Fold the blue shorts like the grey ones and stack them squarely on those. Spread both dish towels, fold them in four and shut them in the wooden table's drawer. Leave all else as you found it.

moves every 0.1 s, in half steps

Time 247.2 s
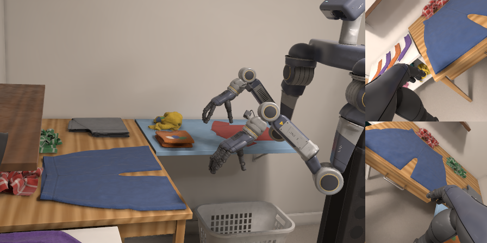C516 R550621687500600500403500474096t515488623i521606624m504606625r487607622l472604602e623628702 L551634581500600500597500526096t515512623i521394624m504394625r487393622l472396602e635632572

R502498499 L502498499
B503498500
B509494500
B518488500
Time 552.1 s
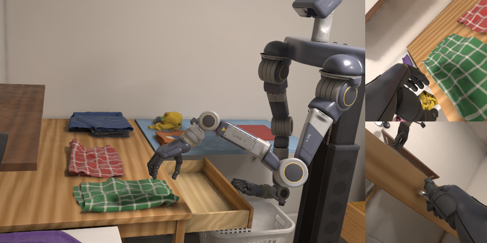C516 R573700659419553476449415484000t554600578i522559595m506557592r487561597l469562573e625625703 L498639567493600499599507512051t514486624i521421625m504420625r488420621l472418610e596621550

hold
R516502504
R522502506
R525502508
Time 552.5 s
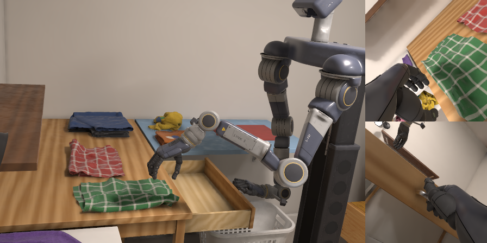C516 R574700660419553476449415484000t554600578i522559595m506557592r487561597l469562573e625625702 L498639567493600499599507512051t514486624i521421625m504420625r488420621l472418610e596621550

R525500508
R525500508
R525502508
R524502506
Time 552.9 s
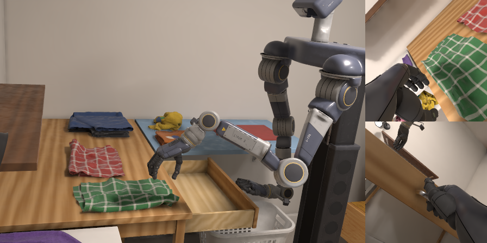C516 R578700661419553476449415484000t554600578i522559595m506557592r487561597l469562573e627625702 L498639567493600499599507512051t514486624i521421625m504420625r488420621l472418610e596621550

R524502506
R525500508
R522500506
R518500504
